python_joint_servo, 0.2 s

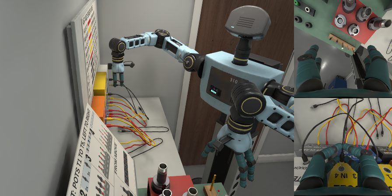R joints 12 104 -10 101 103 -90 -56, 392 -490 1094, 0 0 -100, 45 89 0, 0, tips 19 -8 130, 19 6 129, -19 9 131, -19 -15 131. L joints 91 53 -65 97 -86 116 -46, 472 269 1175, 0 0 -100, 0 -100 0, 112, tips 19 66 131, 19 -66 131, -19 -66 131, -19 66 131. Torso joints 759. Base. Camera 952 484 1646, -54 -68 -49, -80 60 5
right.servo_j([0.210, 1.807, -0.177, 1.754, 1.806, -1.568, -0.970])
right.gripper.move(0.000)
right.move_thumb(0.019, -0.008, 0.130)
right.move_index(0.019, 0.006, 0.129)
right.move_middle(-0.019, 0.009, 0.131)
right.move_ring(-0.019, -0.015, 0.131)
left.servo_j([1.595, 0.934, -1.138, 1.687, -1.499, 2.017, -0.798])
left.gripper.move(0.112)
left.move_thumb(0.019, 0.066, 0.131)
left.move_index(0.019, -0.066, 0.131)
left.move_middle(-0.019, -0.066, 0.131)
left.move_ring(-0.019, 0.066, 0.131)
torso.move(0.759)
base.move(0.000, 0.000, 0.000)

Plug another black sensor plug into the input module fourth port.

right.servo_j([0.175, 1.788, -0.136, 1.739, 1.784, -1.573, -0.972])
right.move_thumb(0.019, -0.001, 0.127)
right.move_index(0.019, -0.004, 0.125)
right.move_middle(-0.019, -0.003, 0.125)
right.move_ring(-0.019, -0.002, 0.126)
left.servo_j([1.595, 0.935, -1.137, 1.688, -1.498, 2.017, -0.797])
